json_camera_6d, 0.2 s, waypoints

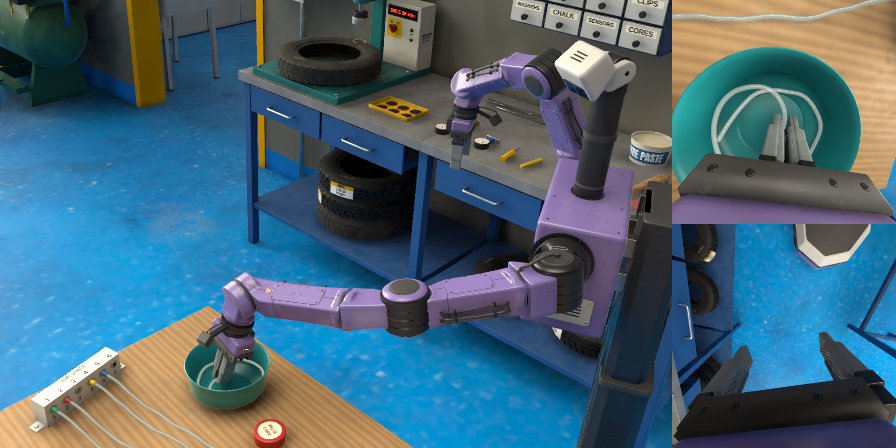R 343 -184 2145, -3 87 50, -36 45 -82, 94. L -244 322 1658, -29 85 44, -62 -52 59, 8. Base. Camera 1951, 3 -87 -50
{"right": {"position": [0.343, -0.184, 2.145], "rotation": [0.932, 0.207, -0.298, -0.361, 0.453, -0.815], "gripper": 0.094}, "left": {"position": [-0.244, 0.322, 1.658], "rotation": [-0.728, 0.106, -0.677, -0.621, -0.518, 0.587], "gripper": 0.008}, "base": [0.000, 0.000, 0.000]}

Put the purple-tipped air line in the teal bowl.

{"right": {"position": [0.343, -0.184, 2.145], "rotation": [0.932, 0.207, -0.298, -0.362, 0.453, -0.815], "gripper": 0.094}, "left": {"position": [-0.240, 0.322, 1.666], "rotation": [-0.788, 0.089, -0.610, -0.553, -0.538, 0.636], "gripper": 0.000}, "base": [0.000, 0.000, 0.000]}
